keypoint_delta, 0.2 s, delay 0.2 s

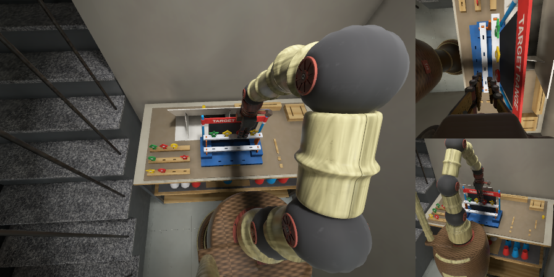R 167 762 447, 0 100 0, -4 0 100, 13. Base. Camera 1036, 0 88 48, 100 0 0

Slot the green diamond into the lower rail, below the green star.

R402519473499500492498500506 B500500500
